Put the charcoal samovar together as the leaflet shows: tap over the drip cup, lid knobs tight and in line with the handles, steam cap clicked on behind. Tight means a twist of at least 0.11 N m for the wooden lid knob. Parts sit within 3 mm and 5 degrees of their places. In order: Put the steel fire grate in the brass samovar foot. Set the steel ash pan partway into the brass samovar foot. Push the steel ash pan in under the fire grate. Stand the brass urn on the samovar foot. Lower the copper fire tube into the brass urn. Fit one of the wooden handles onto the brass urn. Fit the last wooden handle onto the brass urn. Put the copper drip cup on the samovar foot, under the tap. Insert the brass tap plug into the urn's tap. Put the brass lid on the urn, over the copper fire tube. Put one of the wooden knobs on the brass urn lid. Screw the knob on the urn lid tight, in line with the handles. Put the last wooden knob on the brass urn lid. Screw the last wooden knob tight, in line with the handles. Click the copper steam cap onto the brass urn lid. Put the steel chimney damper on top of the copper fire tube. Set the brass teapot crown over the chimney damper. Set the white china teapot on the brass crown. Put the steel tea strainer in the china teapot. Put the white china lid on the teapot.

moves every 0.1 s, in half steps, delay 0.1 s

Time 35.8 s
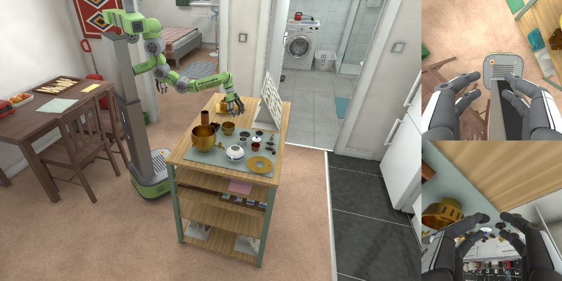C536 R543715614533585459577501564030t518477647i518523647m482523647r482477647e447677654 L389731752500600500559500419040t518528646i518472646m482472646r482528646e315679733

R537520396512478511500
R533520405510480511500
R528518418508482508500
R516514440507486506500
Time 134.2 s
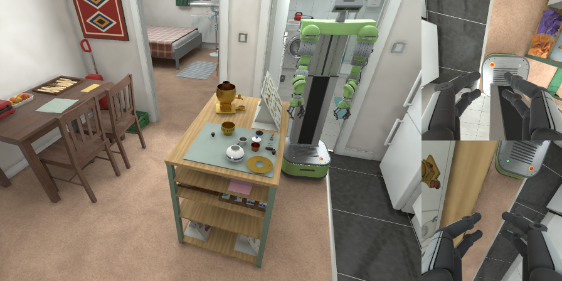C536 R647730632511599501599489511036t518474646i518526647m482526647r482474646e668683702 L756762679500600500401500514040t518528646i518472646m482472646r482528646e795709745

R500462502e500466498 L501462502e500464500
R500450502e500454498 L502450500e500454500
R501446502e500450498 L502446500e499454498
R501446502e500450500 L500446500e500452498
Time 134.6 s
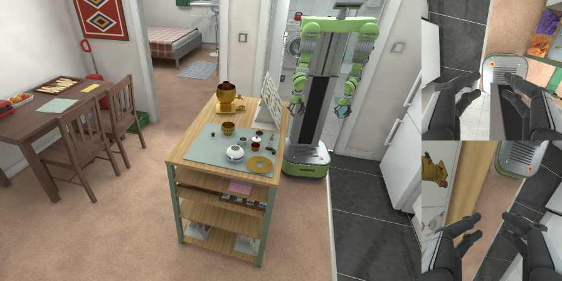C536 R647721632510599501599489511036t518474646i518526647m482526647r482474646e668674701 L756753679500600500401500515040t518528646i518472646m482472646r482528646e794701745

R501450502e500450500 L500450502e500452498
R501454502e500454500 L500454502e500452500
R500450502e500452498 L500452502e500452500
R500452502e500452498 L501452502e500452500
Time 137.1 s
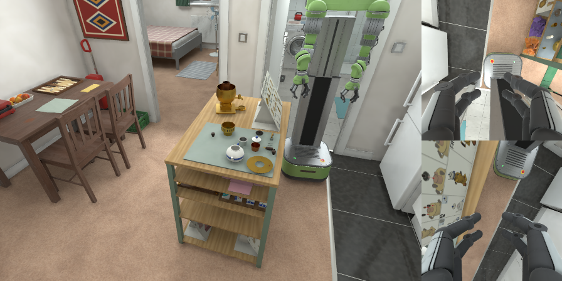C536 R644689629511599500599489507036t518474646i518526647m482526647r482474646e670643695 L756721670500600500402500519040t518528646i518472646m482472646r482528646e798669732

B537520468
B541523464
B546525461
B550527458
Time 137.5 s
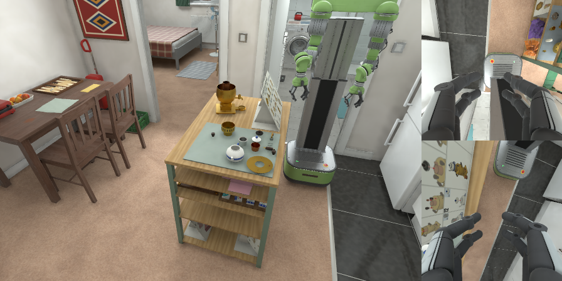C536 R641689621511599500599489499036t518474646i518526647m482526647r482474646e671643687 L755721654500600500404500527040t518528646i518472646m482472646r482528646e802669714

B554528454
B557530451
B560532448
B563534446
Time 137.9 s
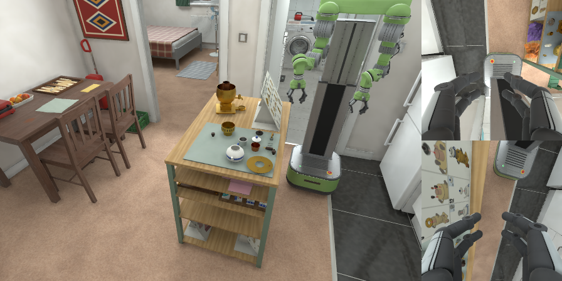C536 R633689610511599498598489486036t518474646i518526647m482526647r482474646e672643672 L751721628500600500408500539040t518528646i518472646m482472646r482528646e805669682

B565534446
B565535446
B566536445
B568536443
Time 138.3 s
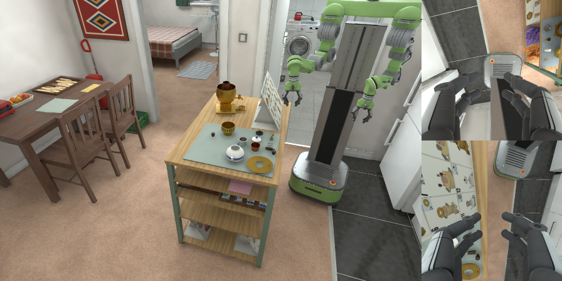C536 R624688601510599496595490471036t518474646i518526647m482526647r482474646e671643654 L743721600499600499415500553040t518528646i518472646m482472646r482528646e803669645

B570535441
B570534441
B569534442
R503498503 B567534443
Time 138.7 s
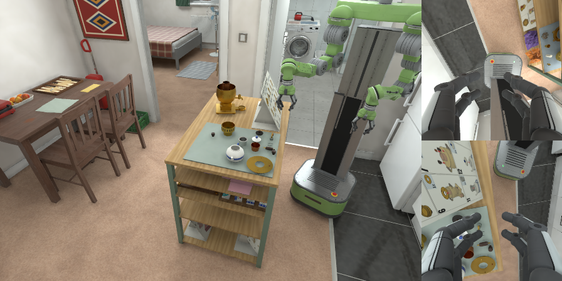C536 R610689588509599495589489455036t518474646i518526647m482526647r482474646e665643633 L727721567500600500425500566040t518528646i518472646m482472646r482528646e794670602

B565534445
B563534447
B561532448
B559530450
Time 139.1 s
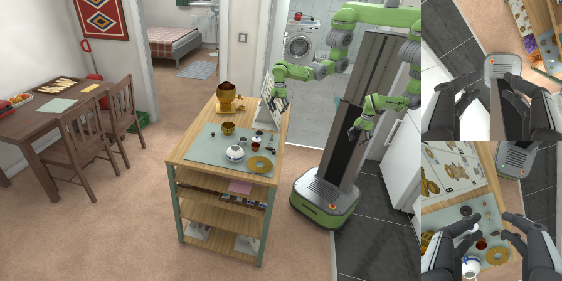C536 R597689580508599494581490442036t518474646i518526647m482526647r482474646e659643617 L709721541500600500437500577040t518528646i518472646m482472646r482528646e782669564

B556528452
B553526455
B548524458
B544523463
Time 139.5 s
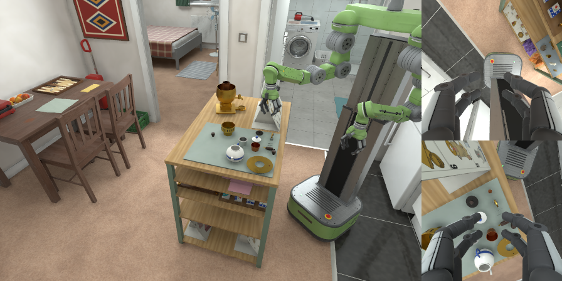C536 R583690575508599493572489431036t518474646i518526647m482526647r482474646e650643604 L689721521500600500448500585040t518528646i518472646m482472646r482528646e764669534

B539522467
B534519471
B529516474
B524513479
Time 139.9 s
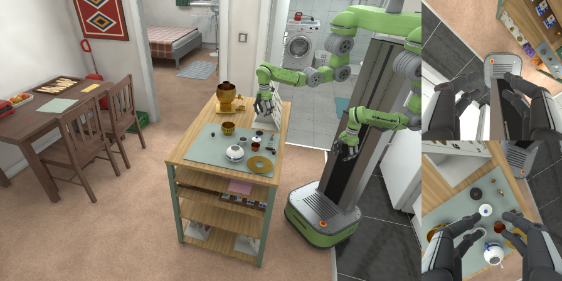C536 R573689573507599492564490424036t518474646i518526647m482526647r482474646e642643593 L672721508500600500457500590040t518528646i518472646m482472646r482528646e747669511

B519511484
B514508488
B508505493
hold
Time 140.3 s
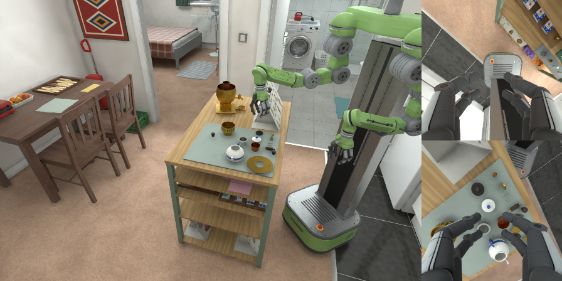C536 R568689572506599492561489421036t518474646i518526647m482526647r482474646e639643590 L665721503500600500461500592040t518528646i518472646m482472646r482528646e741669504

hold
hold
hold
hold
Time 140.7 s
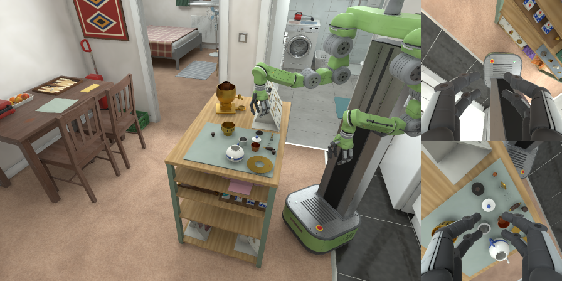C536 R569689573506599491560490421036t518474646i518526647m482526647r482474646e639643590 L665721503500600500462500592040t518528646i518472646m482472646r482528646e741669504

hold
hold
hold
hold
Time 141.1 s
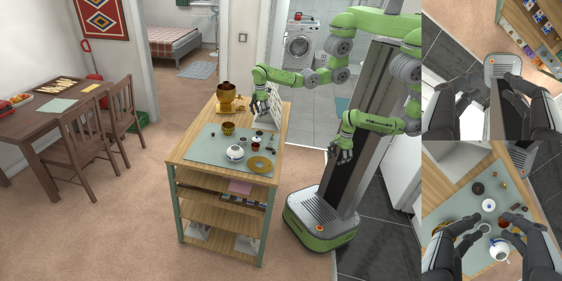C536 R568689572506599492560489421036t518474646i518526647m482526647r482474646e639643590 L664721503500600500461500592040t518528646i518472646m482472646r482528646e741669504

R510510486500494500500
R516524467501486502500
R525542446503480503500
R530552433503474503500
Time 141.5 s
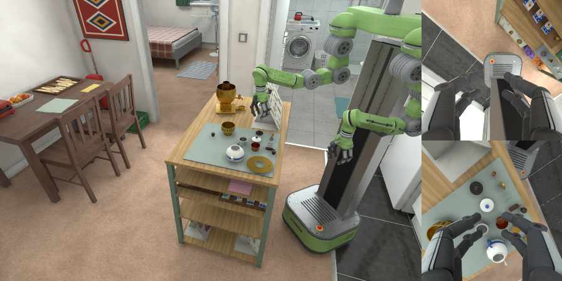C536 R570693568506600493565491425036t518474646i518526647m482526647r482474646e641646588 L665721503500600500461500592040t518528646i518472646m482472646r482528646e741669504

R533558424503470505500
R533558422503470505500
R535560422503470505500e517542479 Le500498500
R535560422501470504500
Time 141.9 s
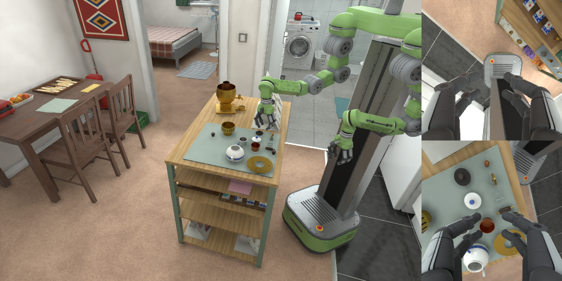C536 R576705553505600497579494440036t518474646i518526647m482526647r482474646e644653583 L665721503500600500461500592040t518528646i518472646m482472646r482528646e741669504

R535560424501470506500
R534556426501470506500
R530550435501474504500
R526542444499478504500
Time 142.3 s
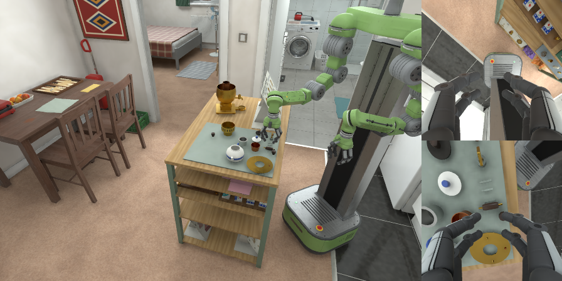C536 R582716539502600500590498456036t518474646i518526647m482526647r482474646e646658580 L665721503500600500462500592040t518528646i518472646m482472646r482528646e741669504

R518530459499484504500
R515522473499490504500
R507508487500494502500
hold
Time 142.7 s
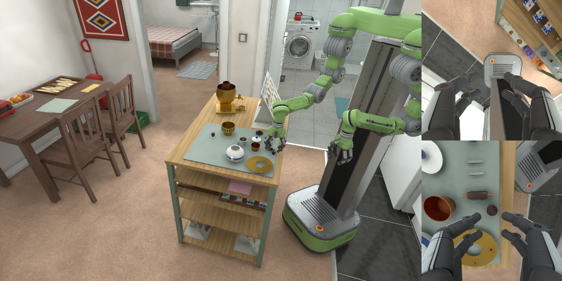C536 R586723529500600501595500467036t518474646i518526647m482526647r482474646e647661577 L665721503500600500462500592040t518528646i518472646m482472646r482528646e741669504

hold
R501500502
hold
hold
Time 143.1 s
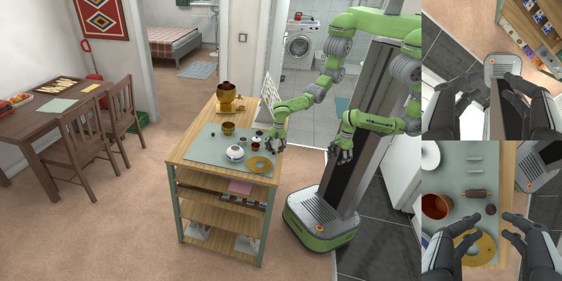C536 R586723529500600500595500468036t518474646i518526647m482526647r482474646e647661577 L665721503500600500461500592040t518528646i518472646m482472646r482528646e741669504

hold
R501518502
R501536506498502500500t500502500i500497500m500497500r500502500
R501542506t500507500i500491500m500494500r500508500
R500532502t500510500i500495500r500510500
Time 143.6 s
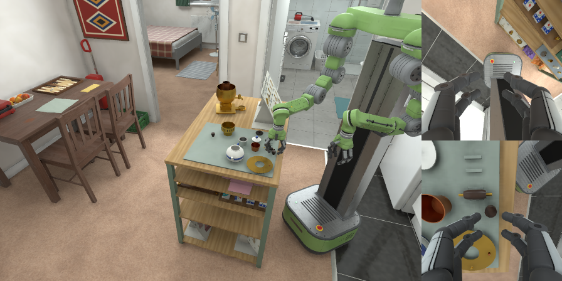C536 R586727529500600500595500468035t518475646i518525647m482525647r482474646e647662577 L665721503500600500461500592040t518528646i518472646m482472646r482528646e741669504

R500518502t500504500i500494500m500494500r500505500
Rt500501500i500495500m500494500r500504500
Rt500502499i500493498m500495498r500504499
Rt500508497i500488495m500490496r500510496
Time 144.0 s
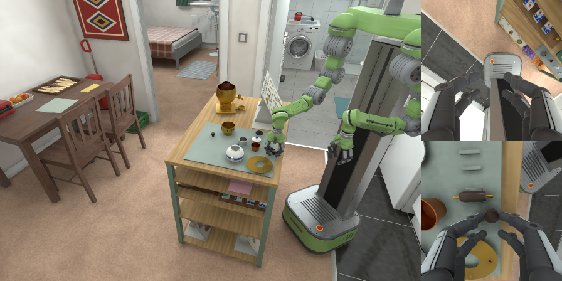C536 R586732530500600500595500467023t518481646i518519647m482518647r482482646e647664577 L665721503500600500461500592040t518528646i518472646m482472646r482528646e741669504

Rt500512496i500483493m500486494r500514494
Ri500485494m500489496
Rt500513495i500484494m500493497r500507497
hold
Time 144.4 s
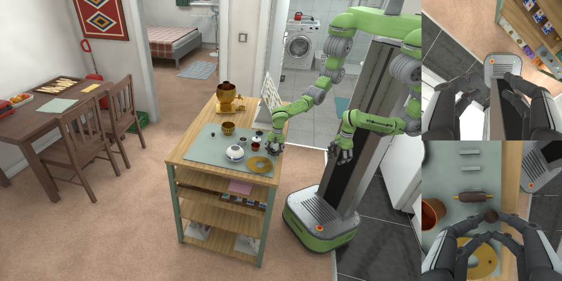C536 R586732530500600500595500467020t518482646i518518646m482507642r482494642e647664577 L665721503500600500461500592040t518528646i518472646m482472646r482528646e741669504

Rt500512496
hold
hold
R502490500500496500500
R502484500500488500500
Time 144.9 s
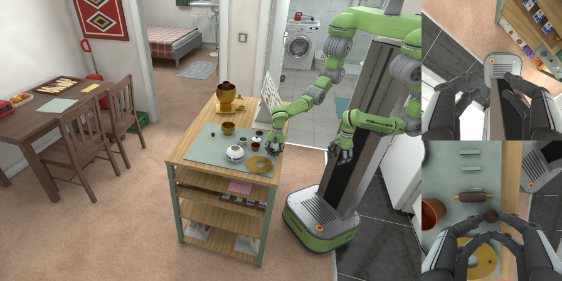C536 R586732530500600500595500468020t518482646i518518646m482507642r482494642e647664577 L665721503500600500461500592040t518528646i518472646m482472646r482528646e741669504

R502486499500476500500
R502492499500466500500
R502496499500456500500
R502498499500452502500
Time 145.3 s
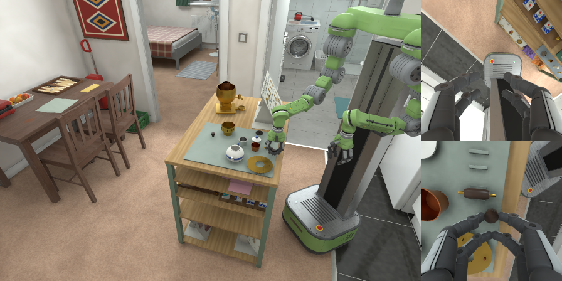C536 R586729529500600500599500486020t518482646i518518646m482507642r482494642e647663577 L665721503500600500461500592040t518528646i518472646m482472646r482528646e741669504

R502498499500450502500
R504498499500450500500
R504498499500450500500
R502498499500450500500
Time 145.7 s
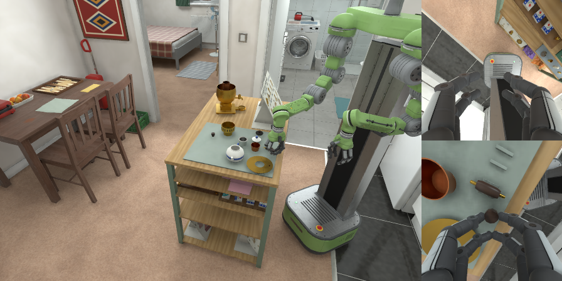C536 R587729529500600500598500521020t518482646i518518646m482507642r482494642e647662577 L665721503500600500461500592040t518528646i518472646m482472646r482528646e741669504

R502498499500450500500
R502498499500448500500
R504498499500448500500e500490498
R502498499500448500500
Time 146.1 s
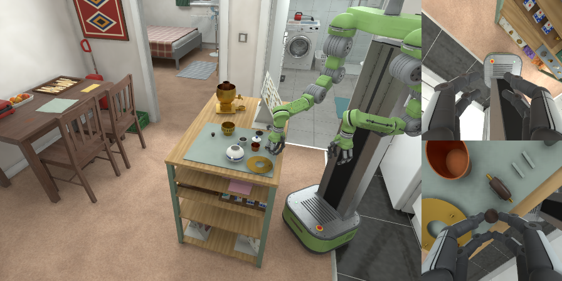C536 R587729528500600500586500551020t518482646i518518646m482507642r482494642e647661577 L665721503500600500461500592040t518528646i518472646m482472646r482528646e741669504

R502498499500448500500
R504500499500448502500
R504498499500450502500
R504498501500454500500
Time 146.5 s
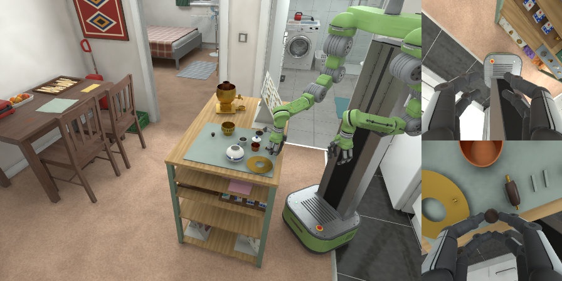C536 R587729528500600500561500579020t518482646i518518646m482507642r482494642e647659576 L665721503500600500462500592040t518528646i518472646m482472646r482528646e741668504

R502498500500460500500
R502502500500470500500
R502510500500482500500
R500518500500492500500
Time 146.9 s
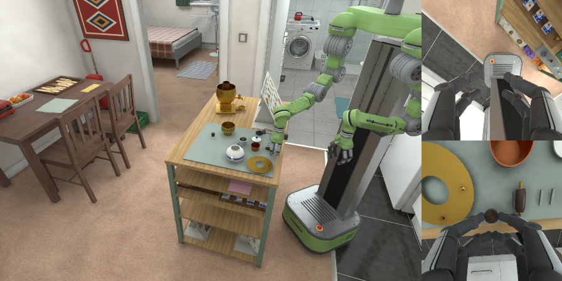C536 R588729528500600500535500594020t518482646i518518646m482507642r482494642e647659576 L665721503500600500461500592040t518528646i518472646m482472646r482528646e741668504

hold
R501504502
R501500502
hold
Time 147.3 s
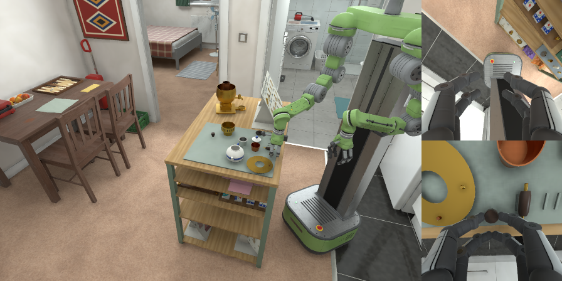C536 R587732528500600500533500595020t518482646i518518646m482507642r482494642e647659576 L665721503500600500461500592040t518528646i518472646m482472646r482528646e741668504

hold
Rt500506497i500492497m500498499r500502499
Rt500501500i500499500m500499500r500501500
Rt500499500i500501500m500501500r500499500
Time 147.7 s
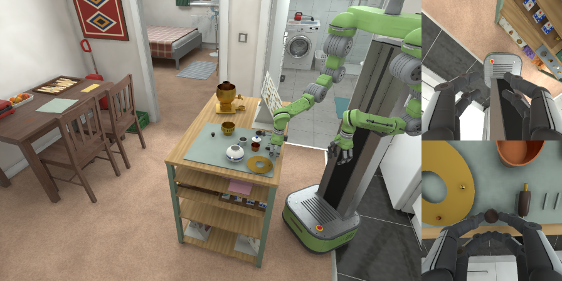C536 R587732528500600500533500594020t518482646i518518646m482507642r482494642e647659576 L665721503500600500461500592040t518528646i518472646m482472646r482528646e741668504

Rt500498500i500501500m500502500r500498500
Rt500498500i500502500m500502500r500498500
Rt500497500i500502500m500503500r500497500
Rt500494500i500505500m500511502r500489502
Rt500496500m500513503r500487503
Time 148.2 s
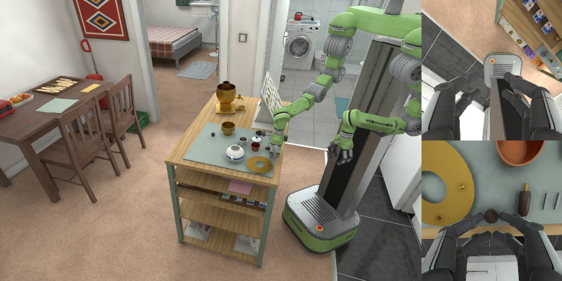C536 R587732528500600500533500594026t518479646i518521647m482509643r482491642e647659576 L665721503500600500461500592040t518528646i518472646m482472646r482528646e741668504

Rm500511503r500488503
Rm500507502r500492502
R502488500t500501500i500498499m500501501r500498501
R501472502t500505499i500492498m500494499r500506499
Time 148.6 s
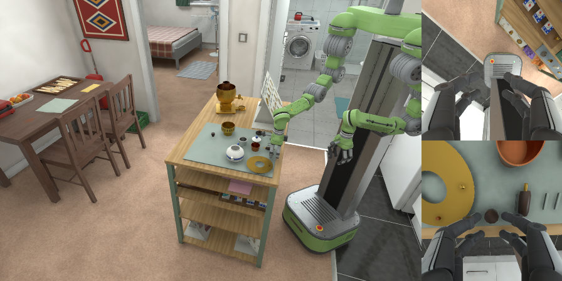C536 R587732528500600500533500594034t518475647i518525647m482523646r482477646e647659576 L665721503500600500461500592040t518528646i518472646m482472646r482528646e741668504

R499462514t500502500i500498500m500499501r500501501
R494464534t500502500i500497500m500497500r500502500
R489476555500498500500i500502501m500503501r500498501
R486490569
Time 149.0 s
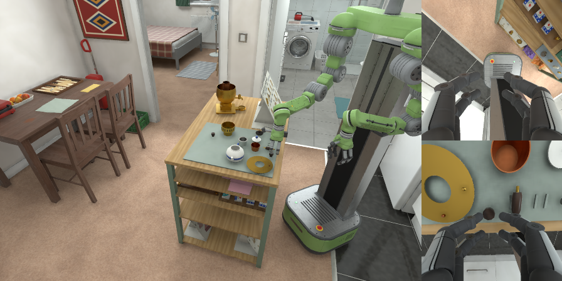C536 R586725532500600500533500594027t518478646i518521646m482520646r482480646e648658579 L665721503500600500461500592040t518528646i518472646m482472646r482528646e741668504

R485500564e508494525
R488506551m500501500 Le498506500
R493506531
hold
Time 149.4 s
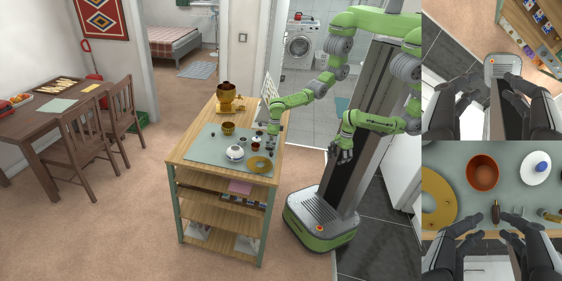C536 R584725543500600499532501595028t518478646i518522647m482522647r482479647e650657583 L665721503500600500461500592040t518528646i518472646m482472646r482528646e741668504

hold
R502498500
hold
hold
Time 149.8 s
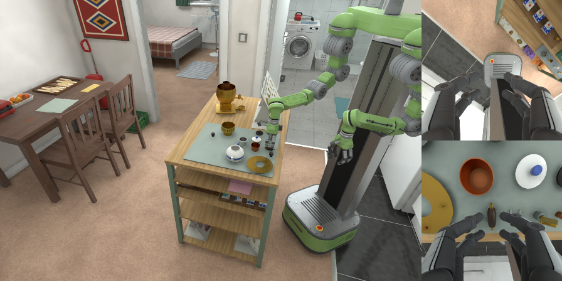C536 R583725545500600500532500595028t518478646i518522647m482522647r482479647e650658583 L665721503500600500461500592040t518528646i518472646m482472646r482528646e741669504

hold
R500518500
R500536500t500502500i500497500m500497500r500503500e497504497
R500540500t500508500i500492500m500495500r500505500
R500532500t500507500i500495500m500495500
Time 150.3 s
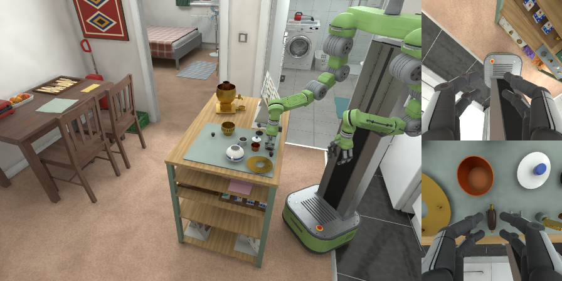C536 R583729545500600500532500595027t518479646i518522647m482521647r482479647e649659583 L665721503500600500461500592040t518528646i518472646m482472646r482528646e741669504

R501518502i500495500m500495500r500505500
R501506502t500503500i500495500m500495500r500505500
Rt500501500i500498500m500498500r500501500
Rt500504498i500494497m500494497r500505497
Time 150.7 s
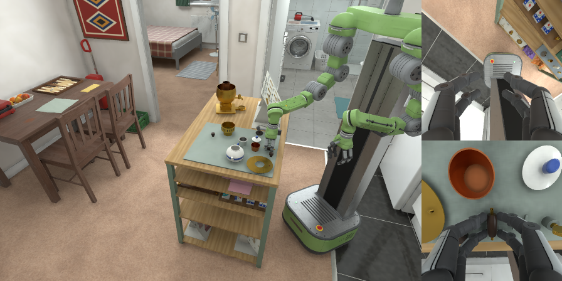C536 R583733545500600500532500595015t518485647i518516647m482516647r482484647e649659583 L665721503500600500462500592040t518528646i518472646m482472646r482528646e741669504

Rt500508497i500489495m500489495r500510495
Rt500509496i500487494m500488495r500513495
Rr500512496
Ri500487495
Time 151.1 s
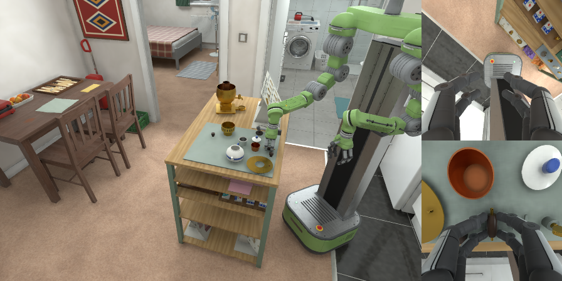C536 R583733545500600500532500595013t519487646i518515646m482515646r482485646e649659583 L665721503500600500461500592040t518528646i518472646m482472646r482528646e741669504

R502496500m500488495
R501482504500504500500
R497468512498508500500
R492462527498518501500
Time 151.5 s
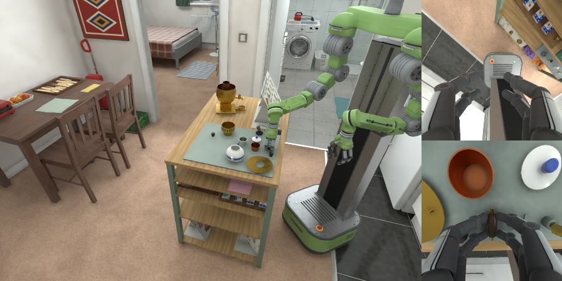C536 R583732545500600500533500594013t519487646i518515646m482515646r482486646e649659583 L665721503500600500461500592040t518528646i518472646m482472646r482528646e741669504

R486466540498528501500
R481470547498534501500
R476474550496538501500
R472476549496538501500
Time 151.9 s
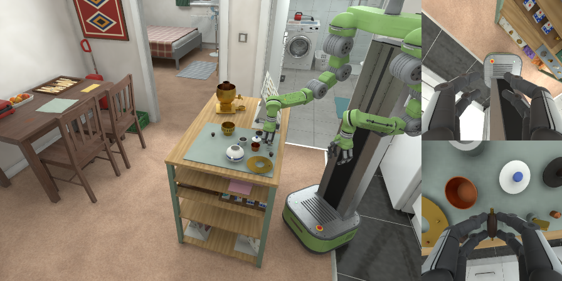C536 R580725552499600498549502587013t519487646i518515646m482515646r482486646e651658586 L665721503500600500461500592040t518528646i518472646m482472646r482528646e741669504

R470478548498538501500
R470480548498538501500
R470482548497538503500
R470482548497538503500
